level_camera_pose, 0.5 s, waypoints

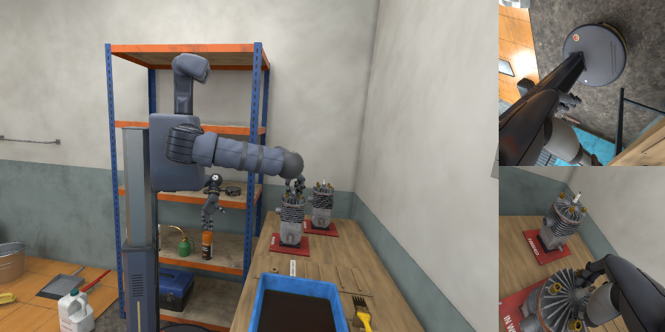R 231 330 1134, 1 100 2, 94 -2 34, 27, tips 12 26 124, 24 67 125, 6 68 125, -10 41 59, -22 41 53. L -134 483 1114, 42 40 -81, 60 -80 -9, 96, tips 15 12 123, 21 -106 124, 4 -106 125, -13 -107 122, -28 -104 102. Base. Camera 602, 1 18 98, 100 -5 0
R558582533501600502594498534027t500500500i500500500m500500500r500500500l500500500 L467621529542540419560420491096t500500500i500500500m500500500r500500500l500500500 B500500500

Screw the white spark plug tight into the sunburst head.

R558579533501600502594499534045t504488500i500512500m500511500r500499506l500499505 L467621528
